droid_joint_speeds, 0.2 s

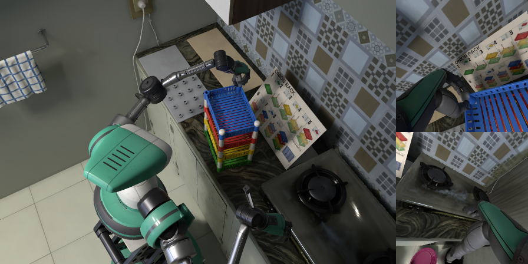R joints 122 105 -77 132 -101 100 -130, 341 -428 1143, 1 1 -100, 86 -51 0, 96, tips 15 -12 123, 21 106 124, 4 106 125, -13 107 122, -28 104 102. L joints 108 22 -65 61 63 -89 30, 661 130 1203, 1 1 -100, -100 6 -1, 18, tips 15 -29 124, 24 -62 125, 6 -62 125, -10 -43 56, -22 -42 51. Torso joints 252. Base. Camera -108 -619 2438, 31 44 -84, 80 -60 -1

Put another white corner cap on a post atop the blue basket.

[0.00, 0.00, 0.00, 0.00, 0.00, 0.00, 0.00, 0.00, 0.000, 0.000, 0.000, 0.000, 0.000, 0.000, 0.000, 0.000, 0.000, 0.000, 0.000, 0.000, 0.000, 0.000, 0.000, 0.00, 0.00, 0.00, 0.01, 0.00, 0.00, 0.00, 0.78, -0.001, 0.022, 0.004, -0.002, -0.018, 0.003, 0.001, -0.017, 0.003, 0.000, 0.000, 0.000, 0.000, 0.000, 0.000, 0.000, 0.000, 0.000, 0.00]
